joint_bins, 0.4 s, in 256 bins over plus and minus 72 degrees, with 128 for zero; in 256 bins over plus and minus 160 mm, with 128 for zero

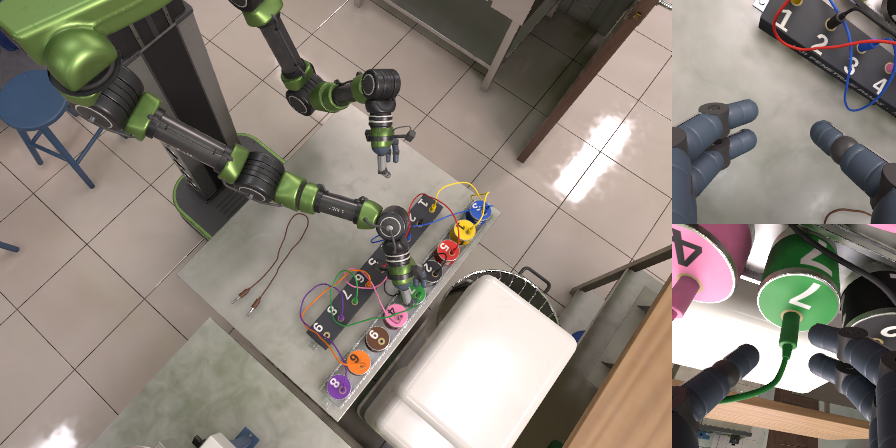R joints -21 55 40 -52 -67 -76, 859 -22 111, 53 8 -84, -41 90 -17, 34, tips 0 -26 146, 12 25 147, -12 24 147. L joints 5 19 124 40 -100 128, 586 186 183, 36 -2 -93, 41 -89 18, 36, tips 0 27 145, 12 -26 147, -12 -26 147. Torso joints 535. Base. Camera 855 -362 1369, -21 26 -94, 76 65 1

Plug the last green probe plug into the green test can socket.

128 116 165 135 111 121 87 128 126 128 128 127 128 128 128 128 128 128 128 128 128 128 74 128 128 128 128 128 128 128 128 128 128 128 128 128
